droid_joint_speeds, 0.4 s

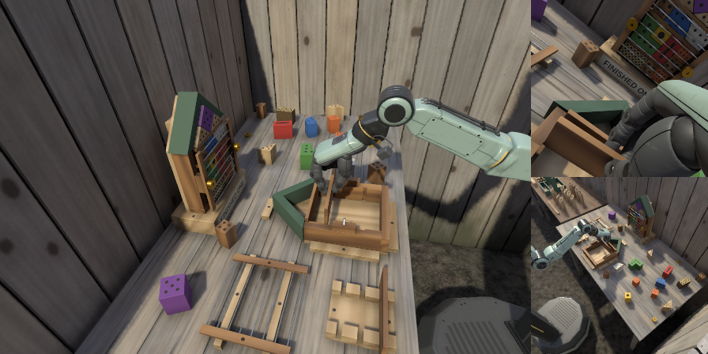R joints 19 10 104 0 -76 -2, 619 -167 122, 1 -3 -100, 95 -30 2, 3, tips 19 45 148, 31 67 150, 7 68 149, -13 52 68. Torso joints 763. Base. Camera 738 463 637, 6 -80 -59, -99 -1 -10

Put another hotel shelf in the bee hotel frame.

[0.04, 0.00, -0.03, 0.07, 0.02, -0.02, 1.00, 0.000, 0.000, 0.000, 0.000, 0.000, 0.000, 0.000, 0.000, 0.000, 0.000, 0.000, 0.000, 0.000, 0.000, 0.000, 0.000]
